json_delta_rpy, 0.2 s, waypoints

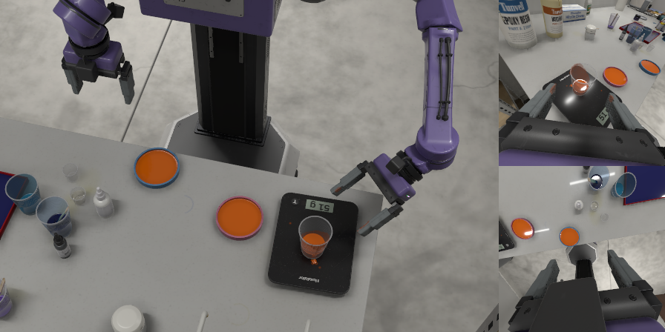R 533 -80 300, 0 0 -100, 0 -100 0, 94. L 580 430 125, 55 -64 -54, -76 -65 0, 94. Camera 1302 386 1359, -53 -12 -84, -23 97 1

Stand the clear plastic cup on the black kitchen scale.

{"right": {"position": {"x": 0.4, "y": -0.3, "z": -0.2}}, "left": {"position": {"x": -8.6, "y": 10.8, "z": 30.5}, "rotation": {"roll": -0.1, "pitch": 0.3, "yaw": -0.3}}}
